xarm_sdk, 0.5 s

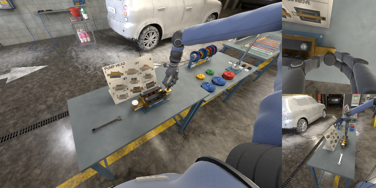R 719 -417 108, 0 0 -100, 34 -94 0, 28, tips 0 -25 176, 15 24 178, -15 26 178. Base. Head -15 46. Camera 134 -28 696, 67 -18 -72, -26 -97 0
arm.set_servo_cartesian([718.9, -417.3, 107.8, -180.0, 0.0, 20.0])
arm.set_gripper_position(154)
arm.move_thumb(0.0, -25.1, 176.3)
arm.move_index(15.2, 24.3, 178.0)
arm.move_middle(-15.2, 25.5, 178.2)
base.move(0.0, 0.0, 0.0)
head.move(-14.9, 46.1)

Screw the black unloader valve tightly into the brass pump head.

arm.set_servo_cartesian([720.3, -418.5, 108.1, -180.0, -0.2, -34.7])
arm.set_gripper_position(70)
arm.move_thumb(0.0, -11.2, 171.4)
arm.move_index(15.2, 11.7, 174.5)
arm.move_middle(-15.2, 11.8, 174.1)
